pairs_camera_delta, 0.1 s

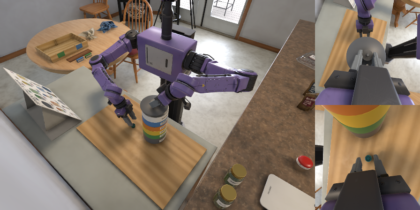R -145 89 1021, 36 72 59, -34 69 -64, 38. L -10 -14 813, -53 27 80, 56 -60 57, 31. Base. Camera 878, 2 -68 -73

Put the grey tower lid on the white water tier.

R: position x=-2 y=+9 z=+9 | L: position x=+3 y=+2 z=+14 rotation rx=+0.2 ry=+0.2 rz=+0.0 grip=-10 | base forward=+0 left=+0 turn_left=+0.0
